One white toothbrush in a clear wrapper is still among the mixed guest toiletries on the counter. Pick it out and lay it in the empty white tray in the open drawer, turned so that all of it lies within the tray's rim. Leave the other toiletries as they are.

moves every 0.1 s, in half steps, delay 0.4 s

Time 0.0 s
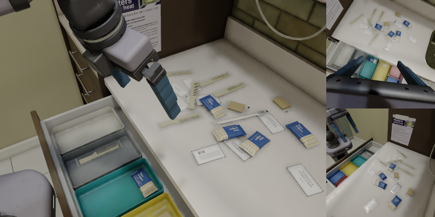C545 R491583346529592525573495432128e409533286

hold
R504504504504500500500
R511508513510498501500
R520512522516496500500
R529518531524496499500
R536522540530496497500
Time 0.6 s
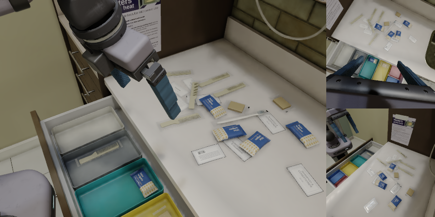C545 R491583346529592525573495432128e409533286

R543526545533498496500
R549528548535500492500
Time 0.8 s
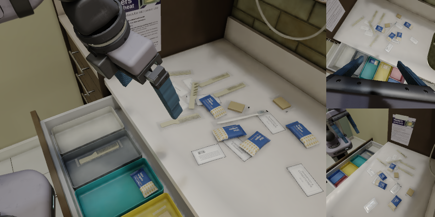C545 R493584348529591530574499433128e409533286

R553530550535504490500
R559534553534508488500
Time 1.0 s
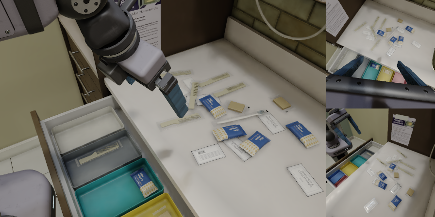C545 R496586352529587539575505434128e410532287

R566538558530512485482
R572544558524516483500
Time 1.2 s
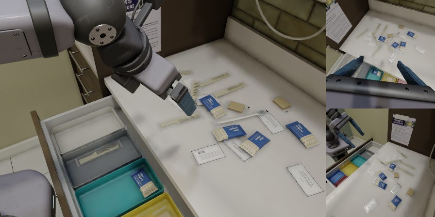C545 R501589357530581550575512436128e411532288

R574546557516520480479
R571548550506524481500
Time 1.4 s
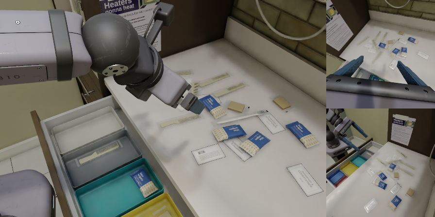C545 R507592362534573559575518436128e413532289

R564548543498524484500
R558542539493522487481
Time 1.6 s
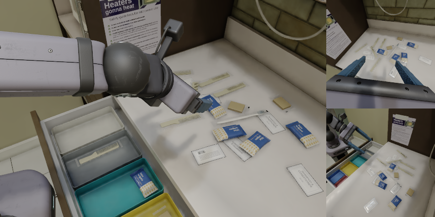C545 R515596368540565565573520434110e417532291

R547534531493518489500
R537526526493514491500
